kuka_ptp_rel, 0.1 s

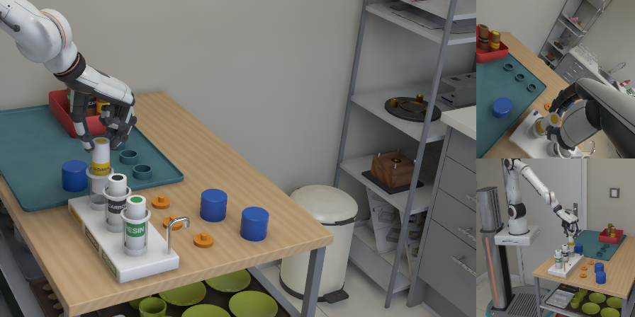R joints 28 -5 134 32 23 -58, 508 -159 191, 0 1 -100, 99 -14 0, 29, tips 21 41 176, 34 92 178, 9 92 177, -14 60 80, -31 59 72. Torso joints 556. Base. Camera -385 -1318 915, 67 58 -46, 68 -73 8

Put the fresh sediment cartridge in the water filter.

PTP_REL {A1 0.06, A2 1.11, A3 0.40, A4 3.96, A5 -1.18, A6 -3.56}
GRIP(14.2)
